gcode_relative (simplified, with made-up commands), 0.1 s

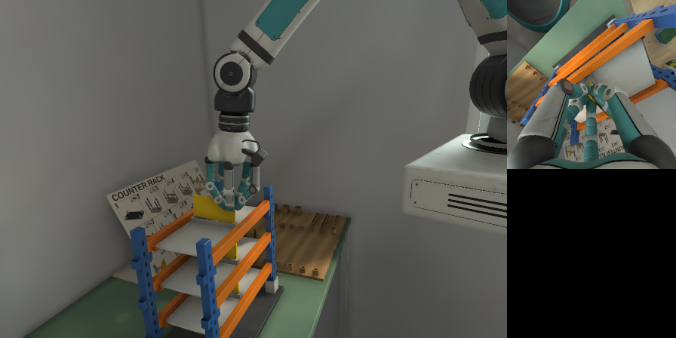R 461 306 1132, 7 7 -99, 93 35 9, 10, tips 0 -14 145, 8 -4 147, 8 8 146, -8 10 145, -7 -3 147. Base. Camera -13 699 1368, 69 -67 -26, -71 -71 -5

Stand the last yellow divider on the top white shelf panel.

G91 G1 X1.1 Y0.7 Z-1.2 A-0.2 B1.3 C0.0 S0.0
